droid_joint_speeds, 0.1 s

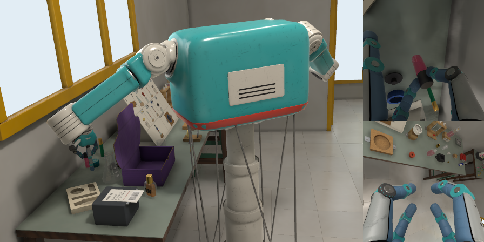R joints 32 49 -10 123 43 -86 109, 526 -299 349, 74 15 -66, 32 -94 14, 36, tips 0 -24 123, 25 0 123, 0 25 123, -25 0 123. L joints -18 63 -2 115 49 -64 -63, 335 505 94, 37 4 -93, -10 99 1, 15, tips 0 15 123, 85 0 117, 0 -14 123, -83 0 119. Torso joints 560. Base. Camera -1189 592 685, 90 -29 -31, -33 -94 -8

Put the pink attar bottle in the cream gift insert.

[0.00, 0.00, 0.00, 0.00, 0.00, 0.00, 0.00, 0.72, 0.000, 0.000, 0.000, 0.000, 0.000, 0.000, 0.000, 0.000, 0.000, 0.000, 0.000, 0.000, -0.39, 0.44, 0.23, 0.25, 0.64, -0.41, -0.06, 1.00, 0.000, 0.000, 0.000, 0.000, 0.000, 0.000, 0.000, 0.000, 0.000, 0.016, 0.000, -0.007, 0.000, 0.000, 0.000, 0.00]
